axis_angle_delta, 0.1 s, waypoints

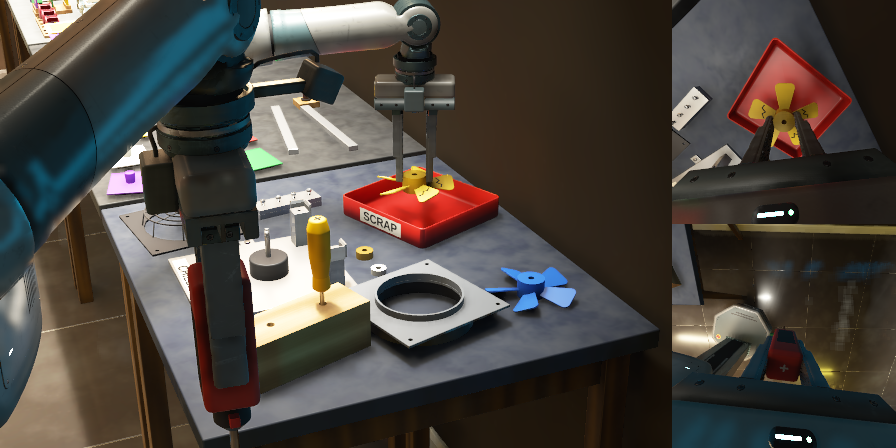R 368 -332 357, 0 0 -100, 17 -99 0, 42. L 632 652 83, -1 -1 -100, 99 -15 -1, 38. Base. Camera 422 -1022 777, 4 91 -42, 100 -6 -3

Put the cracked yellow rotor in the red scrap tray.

right position: 0.0 -0.1 0.1; rotation: 0.27 0.37 0.89 0.8; gripper: 3.1
left position: 0.2 0.2 -0.2; rotation: 0.73 -0.43 0.53 0.8; gripper: 2.8
base: 0.0 0.0 0.0
